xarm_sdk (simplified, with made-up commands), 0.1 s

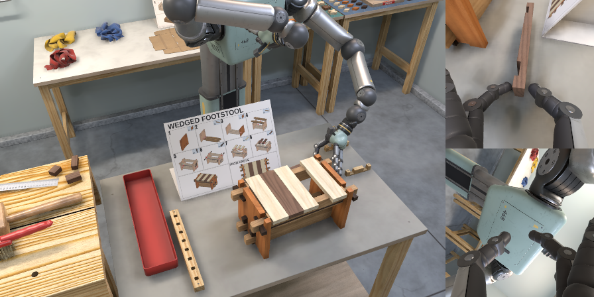R 266 -106 1371, -93 8 -35, -34 -51 79, 27, tips 0 -23 145, 23 101 131, 0 21 146, -23 102 129. L 517 37 882, 1 -77 -64, -100 5 -7, 25, tips 0 23 145, 23 -100 131, 0 -20 146, -23 -97 134. Base. Camera 1312 -945 1995, -64 42 -65, 57 82 -3
right.set_servo_cartesian([265.7, -106.1, 1371.3, 113.7, 30.0, -82.7])
right.set_gripper_position(181)
right.move_thumb(0.0, -23.0, 145.1)
right.move_index(23.0, 100.6, 131.0)
right.move_middle(0.0, 21.5, 146.5)
right.move_ring(-23.0, 102.5, 129.4)
left.set_servo_cartesian([517.0, 37.2, 882.1, -173.9, -49.9, -97.3])
left.set_gripper_position(171)
left.move_thumb(0.0, 22.7, 144.9)
left.move_index(23.0, -100.1, 131.5)
left.move_middle(0.0, -20.4, 146.1)
left.move_ring(-23.0, -96.6, 134.4)
base.move(0.0, 0.0, 0.0)

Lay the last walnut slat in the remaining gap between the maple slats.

right.set_servo_cartesian([265.9, -106.3, 1371.3, 113.6, 30.0, -82.7])
right.set_gripper_position(182)
right.move_thumb(0.0, -23.7, 144.4)
right.move_index(23.0, 103.2, 128.5)
right.move_middle(0.0, 21.8, 146.4)
right.move_ring(-23.0, 102.5, 129.6)
left.set_servo_cartesian([517.5, 38.0, 880.4, -172.5, -51.8, -97.6])
left.set_gripper_position(165)
left.move_thumb(0.0, 21.9, 145.3)
left.move_index(23.0, -101.5, 130.2)
left.move_middle(0.0, -21.1, 145.8)
left.move_ring(-23.0, -101.8, 129.8)
base.move(0.1, -0.1, 0.0)
